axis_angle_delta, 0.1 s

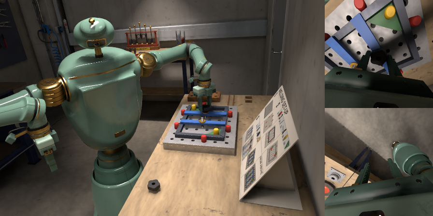R 365 -359 172, 1 0 -100, -100 1 -1, 50. L 346 412 105, 0 0 -100, 14 99 0, 46. Base. Camera 1194 -438 674, -75 51 -42, 60 79 -10

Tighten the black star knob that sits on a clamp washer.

right position: 0.0 0.0 0.0
left position: 0.1 0.1 0.1; rotation: -0.01 -0.01 -1.00 27.7; gripper: 3.7
base: 0.0 0.0 0.0
